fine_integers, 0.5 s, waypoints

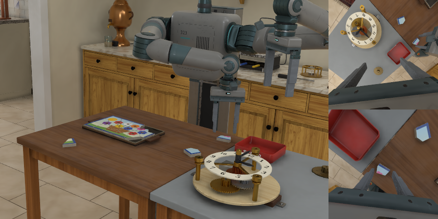R 376 288 45, 0 0 -100, 47 -88 0, 67. L 530 524 283, 0 0 -100, -67 -74 0, 125. Base. Camera 1874 923 607, -82 -50 -29, -53 85 4
37572,28772,4497,30495,7548,17,6662,52951,52392,28257,29288,-11266,34,12549,0,0,0

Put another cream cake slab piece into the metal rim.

37648,28830,2047,30494,7554,20,6662,52970,52384,28242,29302,-11255,21,12549,-11,-1,-3
